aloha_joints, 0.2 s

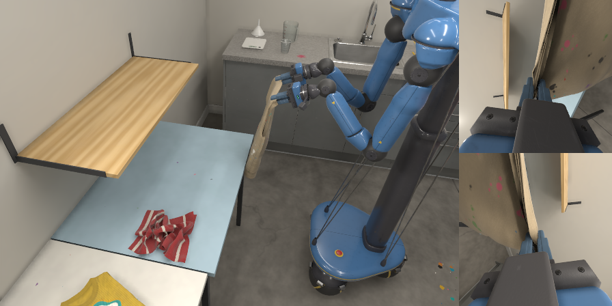R joints -19 1 134 -15 -70 -79, 557 -106 1155, 91 6 -40, 40 3 91, 13. L joints -24 2 133 -19 -71 -76, 555 82 1154, 91 -7 -41, -41 3 -91, 12. Torso joints 746. Base. Camera 492 1347 1851, 15 -77 -62, -98 -22 2
[-0.410, 0.029, 2.316, -0.325, -1.236, -1.319, 0.13, -0.330, 0.010, 2.339, -0.254, -1.221, -1.373, 0.13, 0.746, 0.000, 0.000, 0.000]

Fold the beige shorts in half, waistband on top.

[-0.412, 0.024, 2.325, -0.328, -1.236, -1.319, 0.07, -0.334, 0.006, 2.348, -0.259, -1.224, -1.372, 0.00, 0.746, 0.001, 0.000, 0.000]
